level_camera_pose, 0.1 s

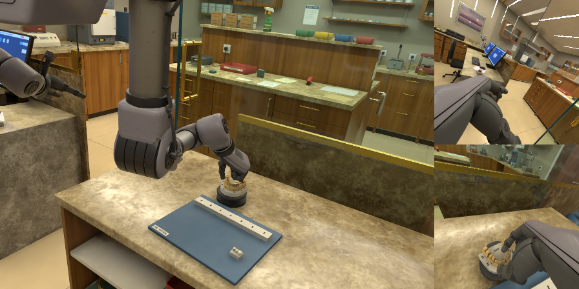R 82 482 895, -17 94 30, 97 11 22, 12, tips 15 28 124, 22 65 125, 5 44 74, -11 40 66, -27 38 59. L -429 270 975, 54 47 70, 78 3 -63, 96, tips 15 12 123, 26 -105 124, 5 -106 125, -16 -106 122, -40 -102 103. Base. Camera 580, 3 39 92, 100 -9 0
R521621474483594530597511522012t500500500i500500500m500500500r500500500l500500500 L393567494554547570578503437096t500500500i500500500m500500500r500500500l500500500 B500500500

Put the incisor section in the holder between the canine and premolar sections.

R520620474482594528596511528006t500503500i500497500m500500499
